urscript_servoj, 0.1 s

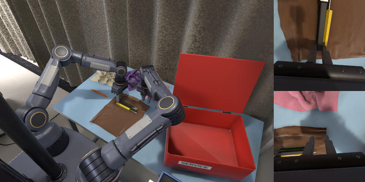R joints 17 60 52 78 -64 79 46, 555 -118 63, 0 0 -100, 1 -100 0, 27. L joints 7 63 44 80 -53 79 -37, 492 43 35, -19 0 -98, -98 -1 19, 13. Torso joints 516. Base. Camera -66 -451 868, 59 38 -72, 54 -84 0
servoj([0.2897, 1.0448, 0.9031, 1.3679, -1.1164, 1.3790, 0.7952]) # right
rq_move(192) # right
servoj([0.1151, 1.1017, 0.7726, 1.3913, -0.9183, 1.3801, -0.6482]) # left
rq_move(225) # left
set_torso([0.516])
set_base([0.000, 0.000, 0.0000])

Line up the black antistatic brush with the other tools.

servoj([0.1155, 1.1097, 0.7681, 1.3874, -0.9184, 1.3794, -0.6521]) # left
rq_move(234) # left
